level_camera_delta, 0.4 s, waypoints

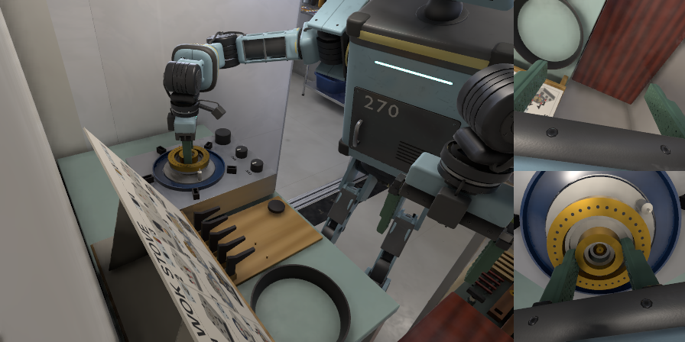R -147 488 727, 0 100 0, 10 0 -99, 47. L 258 328 295, 0 100 0, 75 0 -66, 110. Base. Camera 1426, 4 59 81, 100 -8 0

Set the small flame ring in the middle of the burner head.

R500502500500500500490 L500500500
